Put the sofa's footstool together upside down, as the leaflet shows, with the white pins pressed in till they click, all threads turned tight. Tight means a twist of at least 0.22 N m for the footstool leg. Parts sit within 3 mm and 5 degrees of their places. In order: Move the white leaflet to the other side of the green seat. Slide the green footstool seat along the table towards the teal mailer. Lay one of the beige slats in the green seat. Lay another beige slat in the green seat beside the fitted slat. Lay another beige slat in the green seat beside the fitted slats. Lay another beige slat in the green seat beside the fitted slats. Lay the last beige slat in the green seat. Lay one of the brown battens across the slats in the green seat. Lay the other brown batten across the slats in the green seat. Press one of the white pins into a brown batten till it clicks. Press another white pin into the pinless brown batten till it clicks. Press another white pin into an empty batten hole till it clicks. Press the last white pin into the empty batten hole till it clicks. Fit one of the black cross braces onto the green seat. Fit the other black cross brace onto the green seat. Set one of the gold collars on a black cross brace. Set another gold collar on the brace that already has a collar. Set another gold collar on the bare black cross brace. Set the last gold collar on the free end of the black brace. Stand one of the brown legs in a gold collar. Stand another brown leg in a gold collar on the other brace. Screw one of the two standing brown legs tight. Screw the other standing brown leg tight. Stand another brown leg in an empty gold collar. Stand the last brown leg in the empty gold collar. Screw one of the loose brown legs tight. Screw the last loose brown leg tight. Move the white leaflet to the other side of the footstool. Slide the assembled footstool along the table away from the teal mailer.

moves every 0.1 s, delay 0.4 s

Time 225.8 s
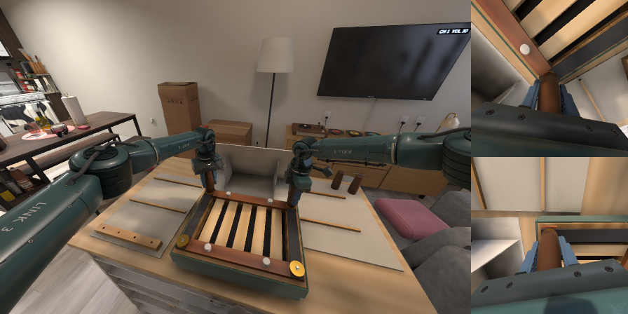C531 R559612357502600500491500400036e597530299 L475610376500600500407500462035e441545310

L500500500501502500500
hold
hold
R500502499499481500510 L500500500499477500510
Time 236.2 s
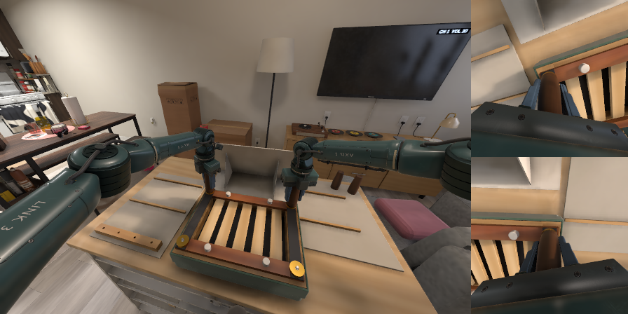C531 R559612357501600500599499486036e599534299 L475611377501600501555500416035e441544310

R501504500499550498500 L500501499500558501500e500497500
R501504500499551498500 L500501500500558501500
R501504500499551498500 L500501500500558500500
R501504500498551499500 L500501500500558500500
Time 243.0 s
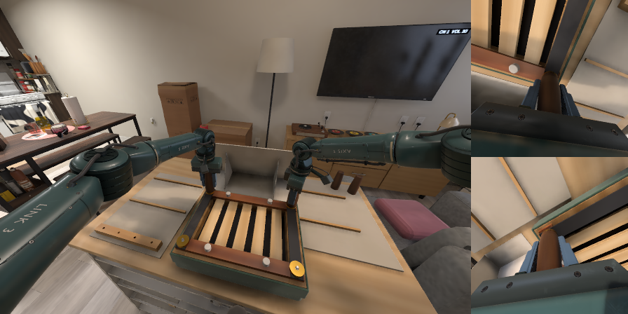C531 R559612357502600500439501421036e596529300 L475611377501600501404500528035e440546311

R500504499499455500509 L500500500499454500500
R501504500499444500500 L500500500499443500500
R501504500499443500500 L500501500500442500500
R501504500499443500500e500505501 L500501500500442500500
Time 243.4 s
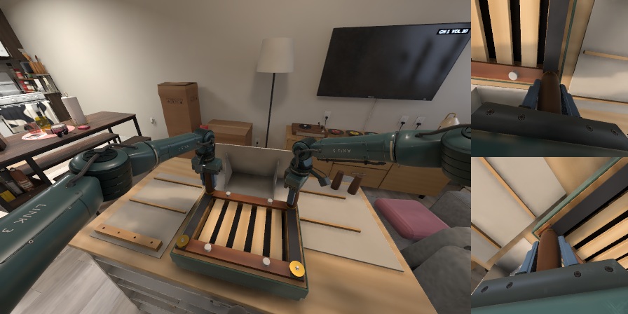C531 R559612357502600500435501424036e596529300 L475611377500600501406500533035e440546310

R500504500499442500500e500505501 L500501501500443500500e501495501
R500504500499442500500e501505500 L500500501500443500500
R500504500499442500500e501505500 L500500501500442500500
R501504500499443500500 L500501500499442500500
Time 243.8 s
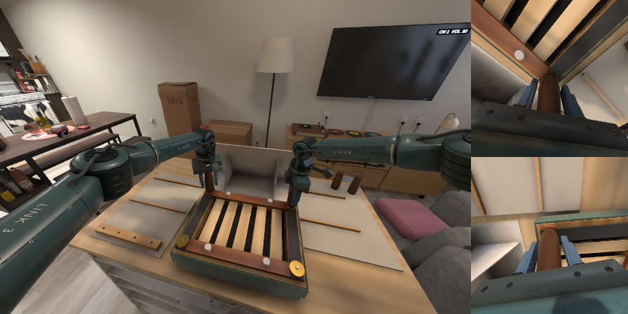C531 R559612357501600500512499401045e598532300 L475611376500600501413501451045e440546311

R500504500499443500500 L500501501500443500500
R500504500499442500500 L500500501500443500500
R500505500499442500500 L500500500500442499500
R500504500499442500500 L500501500500442499500
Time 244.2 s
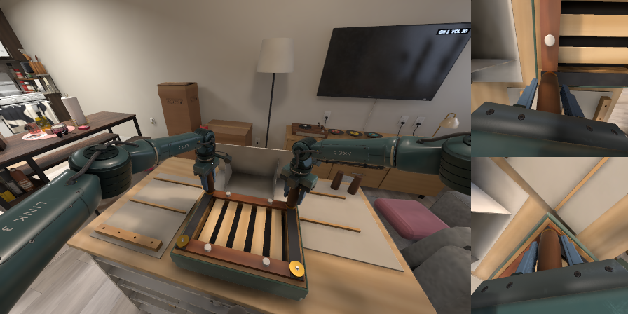C531 R559612357502600500576498435045e598533299 L475611377500600501467501405045e441544311

R501505500499442500500 L500501500500443500500
R501505500499443500500e499502501 L500501501500443500500
R501505500499443500500 L501500501500443500500
R501505500499442500500 L500500501499442500500
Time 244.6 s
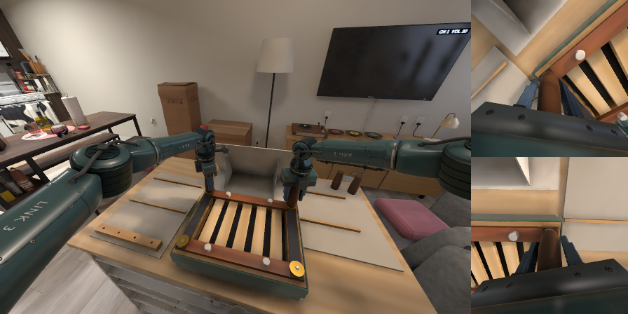C531 R559612357502600500597498522045e599536299 L475611376500600501557500418045e441544311

R501505500499442500500 L500501501499442500500
R501505500499443500500 L500501501500443500500
R501505500499443500500 L501501500500443500500
R501505500499442500500 L500500500500442500500
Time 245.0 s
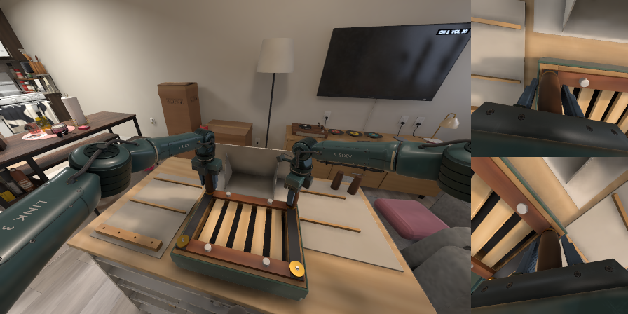C531 R559612357502600500558499582045e600536299 L475611377500600501597500477045e441543311

R501505500499442500500e499503501 L500501500500442500500
R501505500499442500500e499503501 L500501501500443500500
R500505500499443500500e499504501 L500501501500443500500
R500505500499443500500e499504501 L500500501500442500500
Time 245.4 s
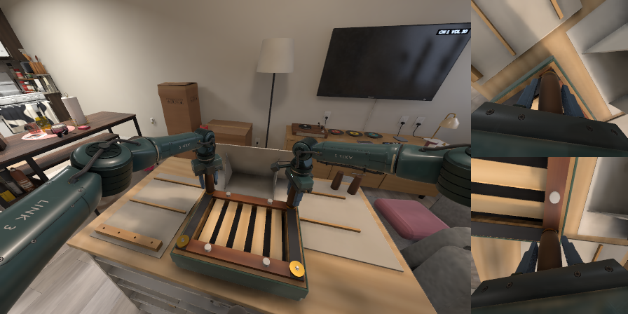C531 R559612357502600500478500598045e601539299 L475611377500600500582500557045e442543311

R500505500499442500500e499504502 L500500500500442499500e502494501
R500505500499442500500e498504502 L500501501500443499500
R500505500499450500460 L500501501500450500460
R500505500499489499460 L500501500499489500460
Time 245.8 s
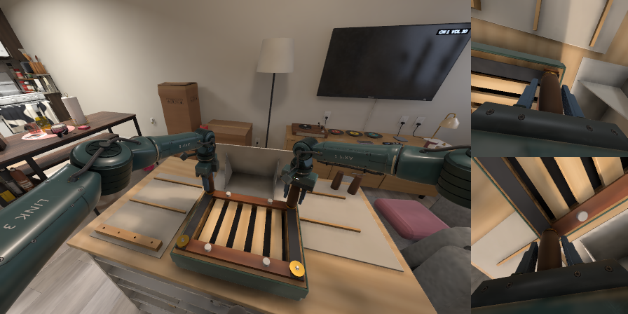C531 R559612357501600500413501549045e601539299 L475611377500600501513499599045e442542311

R500505500499531499460 L500500501499531500460
R500505500499553499500 L501500500500553500500
R500505501499558499500 L501500500500558500500
R501505500499559499500 L501500500500558500500
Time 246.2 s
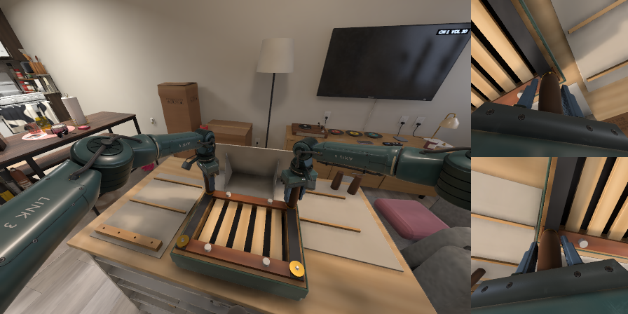C531 R559612357501600500405501469038e601540299 L475611377500600501435499576037e443540311

R501505500499559499500e496498503 L501500499500558500500
R501505500499559499500e496495502 L501500499500558500500
R501505500499559499500 L501500499500558500500
R501505500499559499500 L501500499500558500500
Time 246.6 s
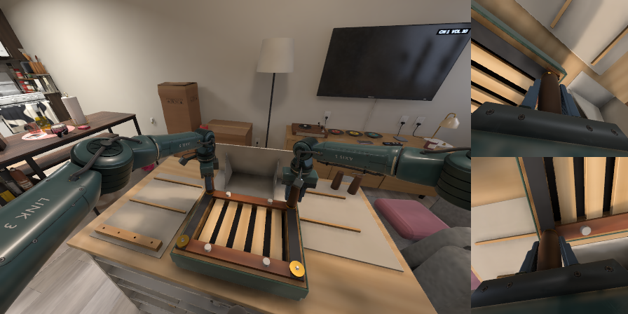C531 R559612357501600500404501529036e601540298 L475611377500600501493499600035e442541311

R501505500499559499500 L501500499500558500500
R501505500499559499500 L501500499500558500500
R501505500499559499500 L500500498500558500500
R501505500499559499500 L500500498500558501500
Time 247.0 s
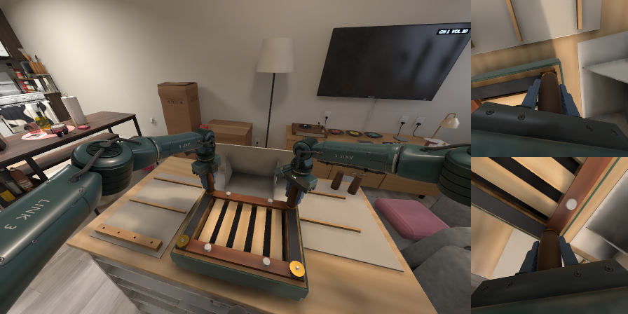C531 R559612357501600500467500595036e601538298 L475611377500600501577500564035e442543311

R501505500499556499500e496497502 L500500498499554501500
R501505499499536499500e496496502 L500500498499535501500
R501505499499515499500
hold
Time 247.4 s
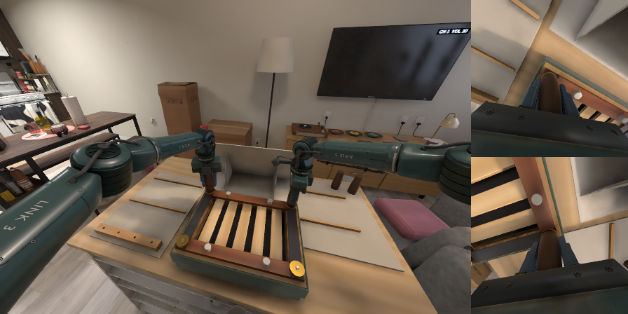C531 R559612357501600500548499588036e600537299 L475611377500600501599500486035e441544310

hold
R501505499499481499510
R501505499498461500509
R501505500498451500500
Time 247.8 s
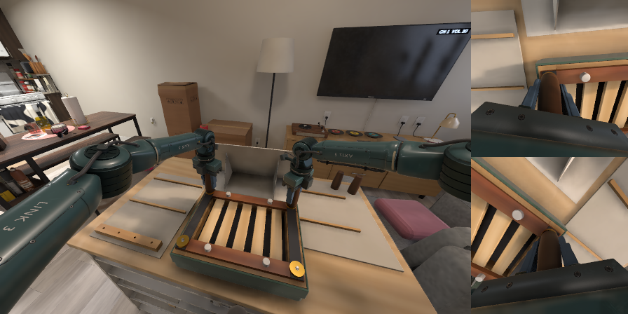C531 R559612357501600500579499561036e600536299 L475612377500600501586500450035e441544311

R501505500499450500500
R501505500499450500500
R501505500499450500500
R501505500499450500500e498501501
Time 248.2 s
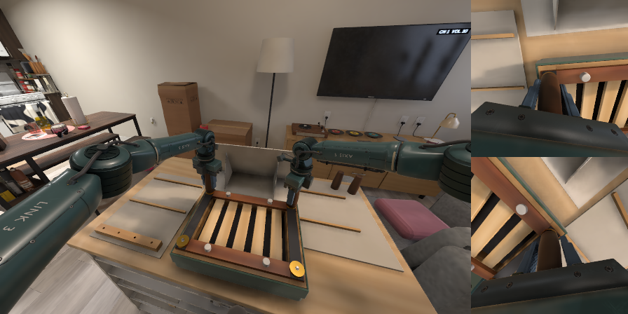C531 R559612357501600500561500580045e600537299 L475612377500600501586500449035e441544311

R501505500499450500500
R501505500499450500500
R501505500499451500500
R501505500499451500500
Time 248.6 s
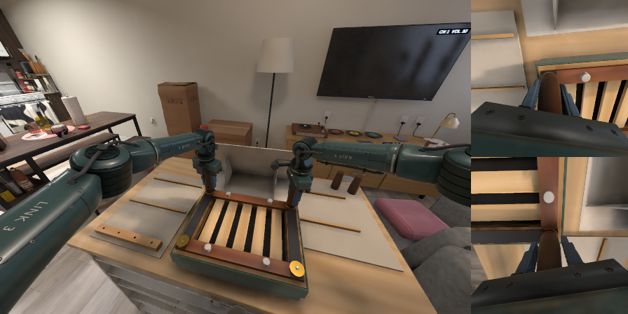C531 R559612357501600500492500600045e601538299 L475612377500600501586500449035e441544311

R501505500499450500500
R501505500499450500500
R501505500499457500460
R501506500499493500460e497499502
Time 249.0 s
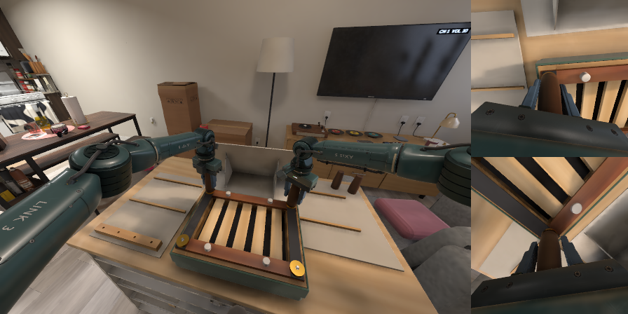C531 R559612357502600500428501570045e601538299 L475611377500600501586500449035e441544311

R501506500499533499460e497497501 Le500496501
R501506500499554499500
R501506500499558500500
R501506500499559499500
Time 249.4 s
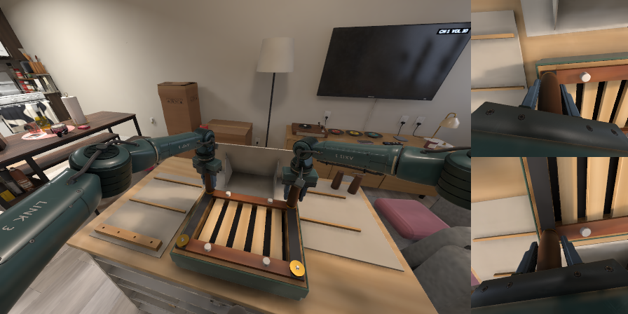C531 R559612357501600500400501508040e601540298 L475611377500600501586500449035e441544311

R501506500499559499500
R501506500499559499500
R501506500499559499500e496496502
R501506500500559499500
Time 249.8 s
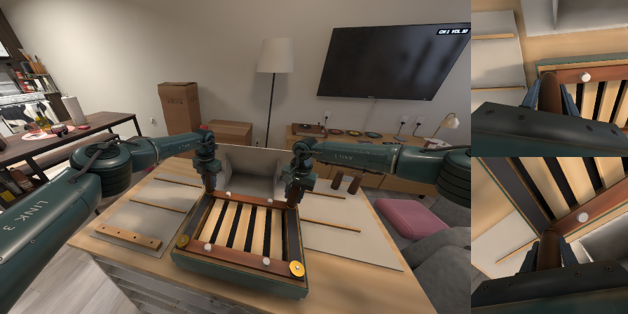C531 R559612357502600500422501563036e601539299 L475612377500600501586500449035e441544311

R501506500500559499500
R501506500500559499500
R501506500500555499500
R501506500499536499500
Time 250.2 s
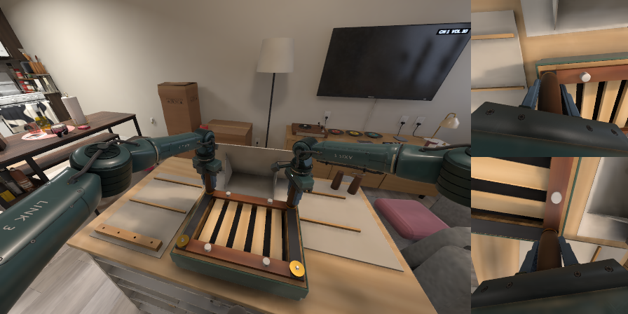C531 R559612357501600499495501600036e600538299 L475612377500600501586500449035e441544311

hold
hold
hold
R501506500499478499510
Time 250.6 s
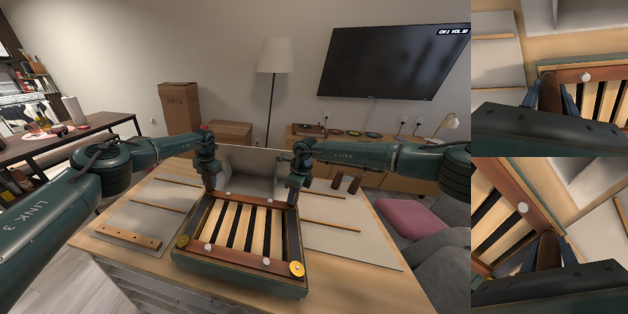C531 R559612357501600500569499572036e600537299 L475612377500600501586500449035e441544311

R501506500499455500509
R500506499499444500500e499503501
R501506500499443500500
R501506500499443500500
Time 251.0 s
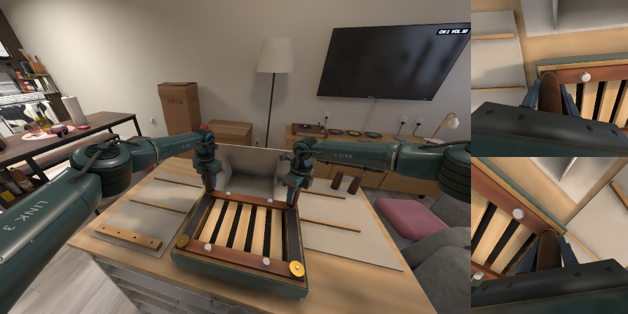C531 R559612357501600500575499566038e600537299 L475612377500600501586500449035e441544311

R501506500499443500500
R501506500499442500500
R501506500499442500500
R501506500499443500500e498504502
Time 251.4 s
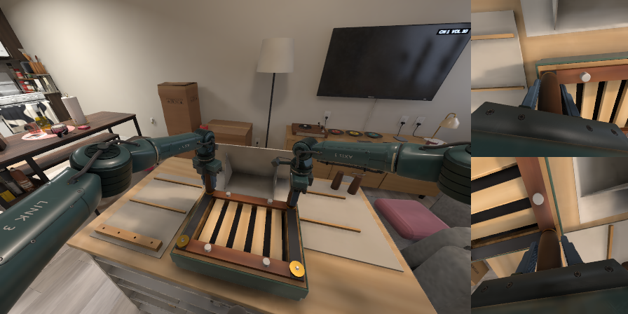C531 R559612357501600500505500600045e600538299 L475612377500600501586500449035e441544311

R501506500499443500500e499503501
R501506500499443500500e498504502
R501506500499442500500e499505501
R501506500499442500500e498505502
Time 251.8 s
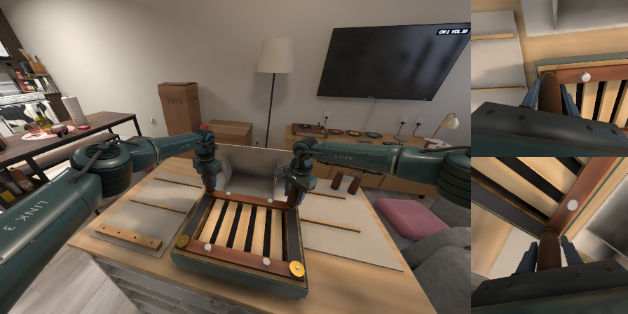C531 R559612357501600500429501571045e601539299 L475612377500600501586500449035e441544311

R501506500499450500460
R501506500499489499460
R501506500499531499460
R501506500499554500500
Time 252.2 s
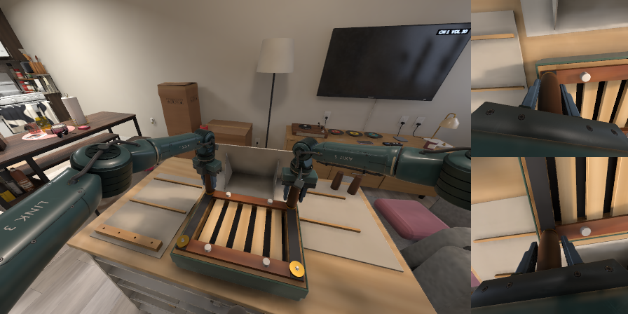C531 R559612357501600500400501506045e601540299 L475612377500600501586500449035e441544311

R500506500499559499500
R500506500499559499500e496497502
R501506500499559500500
R501506500499559500500
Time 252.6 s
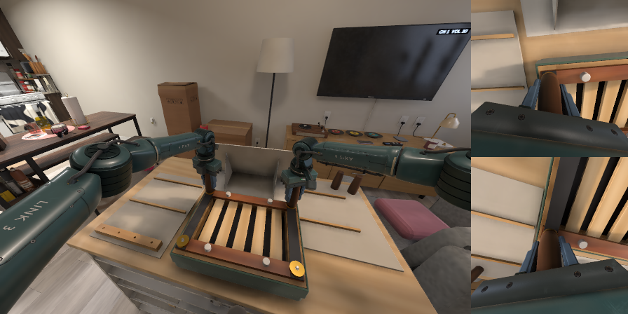C531 R559612357502600500401502485036e601540298 L475612377500600501586500449035e441544311

R501506500499559499500
R500506500499559499500
R500506500500559499500
R501506500499559499500e497497501
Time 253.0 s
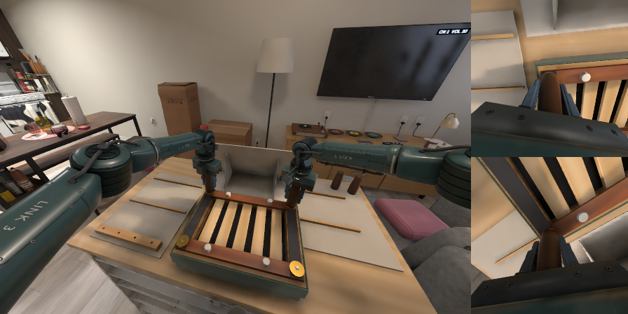C531 R559612357502600500423501563036e601539299 L475612377500600501586500449035e441544311

R501506500499559499500e496497502
R501506500500559499500e497498502
R500506500500559499500e497499502
R500506500500559499500e497497501
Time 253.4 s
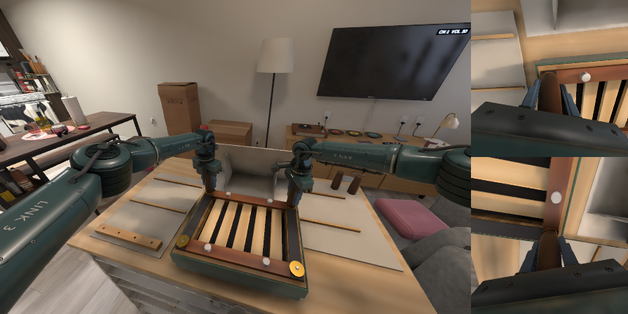C531 R559612357502600499505500600036e600538299 L475612377500600501586500449035e441544311

R500506500500559499500
R500506500499559499500
R500506500499559499500
R500506500499559499500
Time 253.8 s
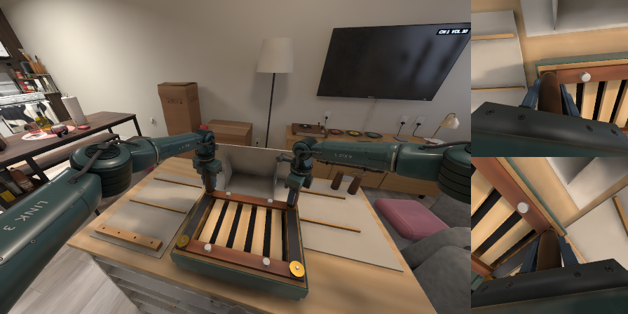C531 R559612357501600499571499571036e600537299 L475612377500600501586500449035e441544311

R500506500499559499500
R500506500499559499500e495495502
R500506500499559499500
R500507500499559499500
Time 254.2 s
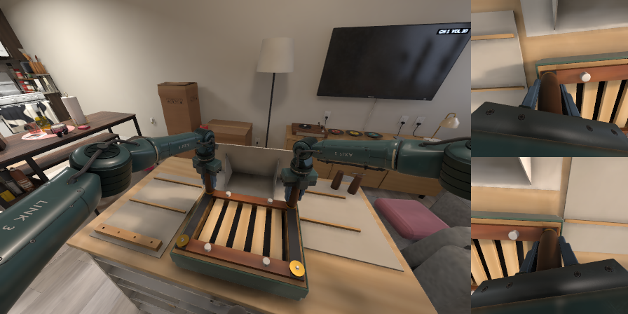C531 R559612357501600500600499495036e599535299 L475611377500600501586500449035e441543311

R500507500499559499500
R500507500499559499500
R500507500499559499500
R500507500499559499500
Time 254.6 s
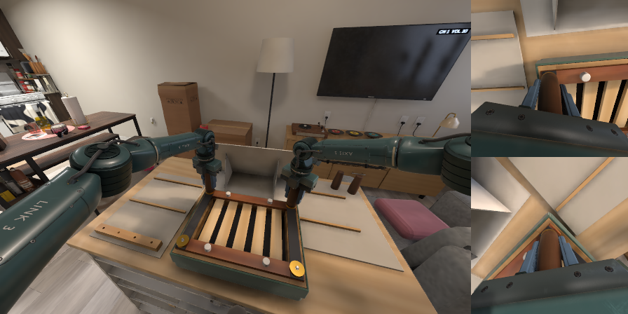C531 R559612357501600500563499423036e599533299 L475611377500600501586500449035e441544311

R500507500499555499500
R500507500499536499500
R500507500499515499500
hold
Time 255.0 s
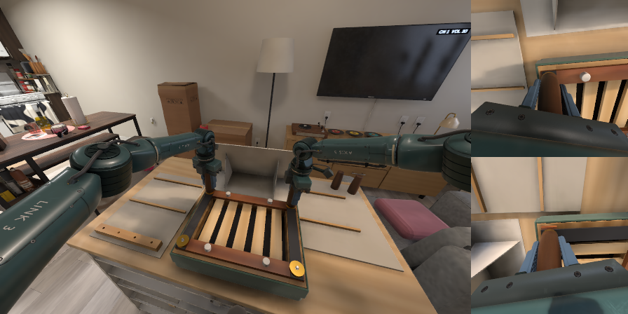C531 R559612357501600500485501401036e598531299 L475611377500600501586500449035e441544311

hold
R500507500498478499510e497501501
R500507500498455499509
R500507500499444500500
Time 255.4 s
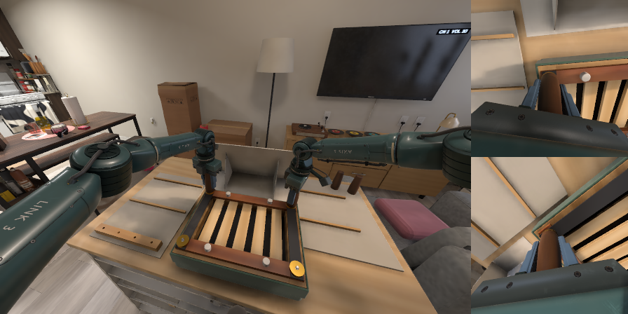C531 R559612357501600500438501422036e597530299 L475611377500600501586500449035e441544311

R500507500499443500500
R500507500498442500500
R500507500498442500500
R500507500499443500500
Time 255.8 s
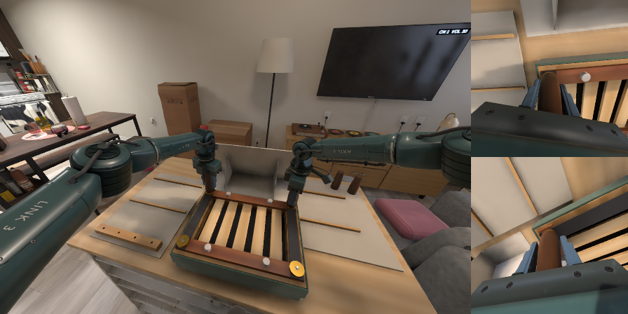C531 R559612357502600500474500403045e597531300 L475612377500600501586500449035e441544311

R500507500499443500500
R500507500499443499500e498505502
R500507500499443499500e497503502
R500507500498442500500
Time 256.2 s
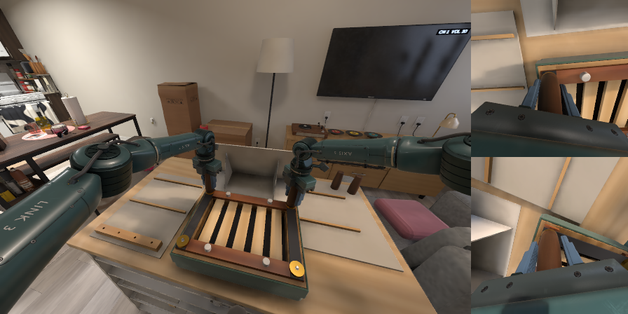C531 R559612357501600500545499411045e598533299 L475612377500600501586500449035e441544311

R500507499498442500500
R500507500499443500500
R500507500499443500500
R500507500499442500500
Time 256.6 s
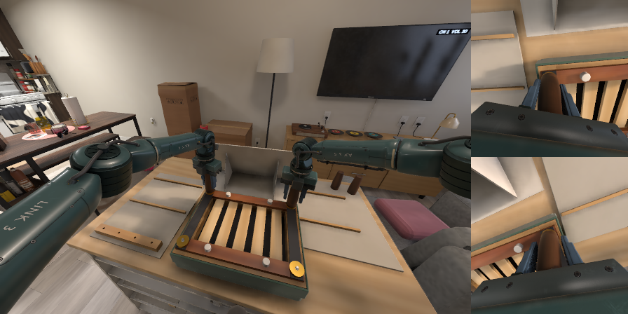C531 R559612357502600500596498473045e599534299 L475612377500600501586500449035e441544311

R501507500499442499500
R501507499499443499500e498504502
R500507499498443500500e498502501
R500507499498443500500
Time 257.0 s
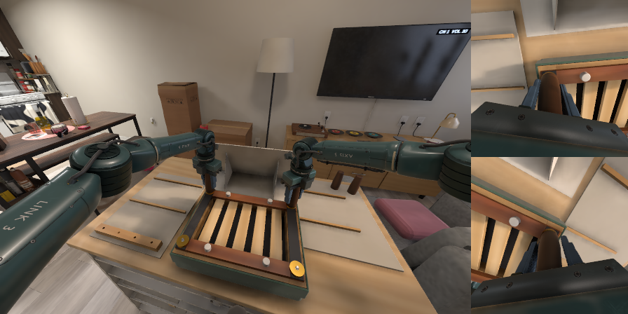C531 R559612357501600500579499562045e600537299 L475612377500600501586500449035e441544311

R500507500499442500500
R501507500499442500500
R501507500499443500500
R501507500499443500500
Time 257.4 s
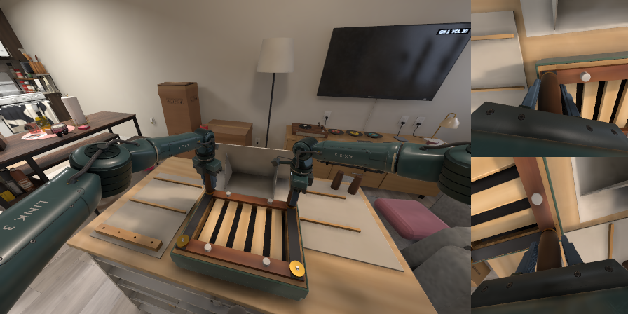C531 R559612357501600500518500598045e600537299 L475612377500600501586500449035e441544311

R501507500499443500500
R501507500499443499500e498502501
R501507500499442500500e497503503
R500507500498442500500e498504501
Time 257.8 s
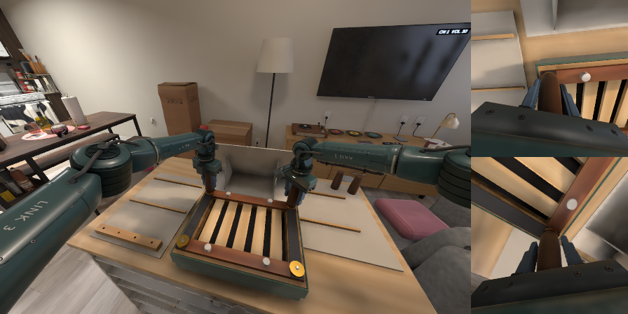C531 R559612357501600500439501579045e601539299 L475612377500600501586500449035e441544311

R501507500499450500460e499505501
R501507500499489499460e498502501
R501507500499531499460
R501507500499554499463
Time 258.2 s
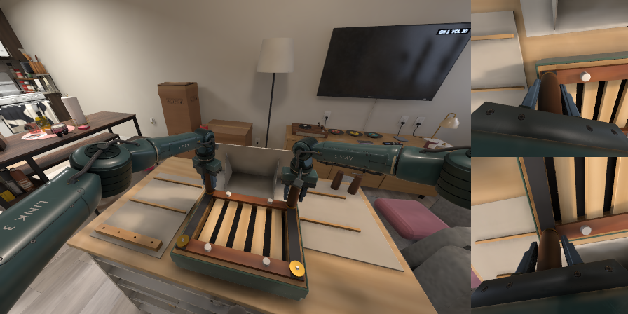C531 R559613357501600500400501497045e601541299 L475612377500600501586500449035e441544311

R501507500499559499500
R501507500499559499500
R500507500499559499500
R500507500499559499500
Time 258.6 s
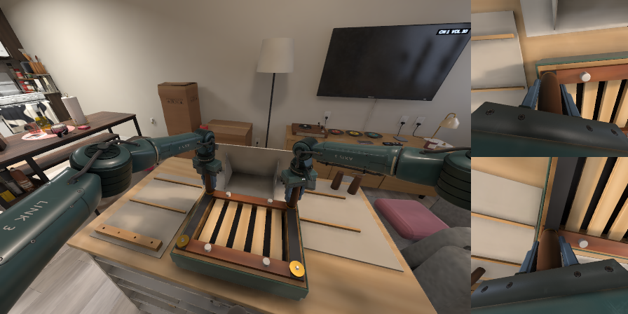C531 R559612357502600500400502498036e601540299 L475612377500600501586500449035e441544311

R500507500499559499500e497498501
R500507500499559499500e497498501
R500507500499559499500e497498501
R500507500499559499500e497498501
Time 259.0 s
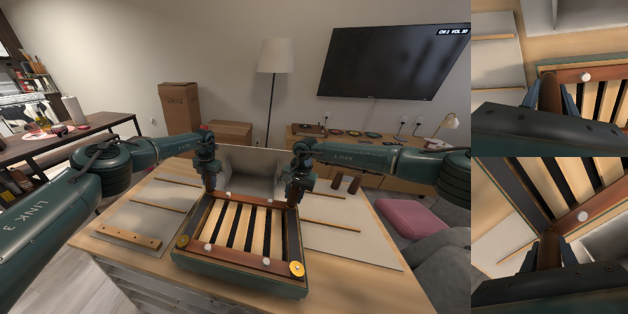C531 R559612357502600500424501565036e601540299 L475612377500600501586500449035e441544311

R500507500499559499500e497498501
R500507500499559499500e496498502
R500508500500559499500
R500508500500559499500
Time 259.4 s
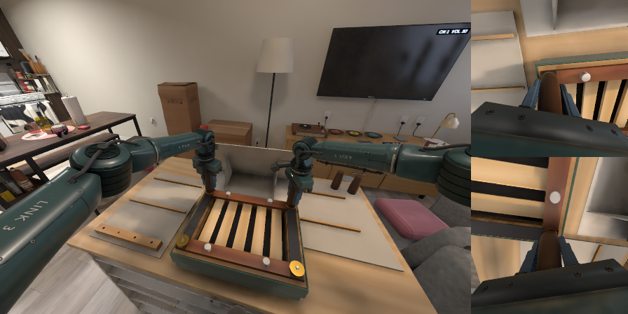C531 R559612357502600500498500600036e600538299 L475611377500600501586500448035e441544311

R500508500499559499500
R500508500499559499500
R500508500499559499500
R500508500499559499500
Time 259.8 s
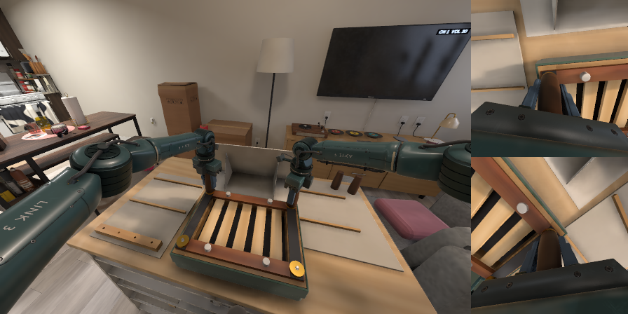C531 R559612357501600500573499569036e600536299 L475612377500600501586500448035e441544311

R500508500499559499500e495496502
R500508500499559499500
R500508500499559499500
R500508500499559499500
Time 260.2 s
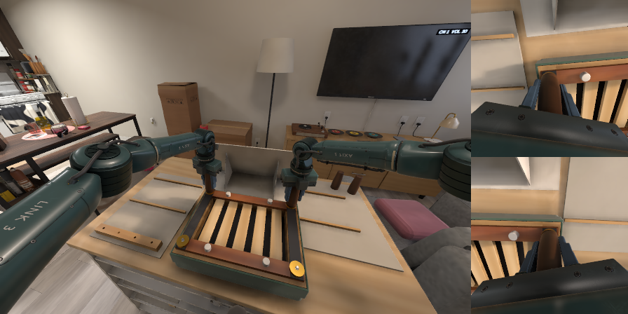C531 R559612357501600500600499492036e599536299 L475612377500600501586500448035e441544311

R500508500499559499500
R500508500499559499500
R500508500499559499500
R500508500499559499500
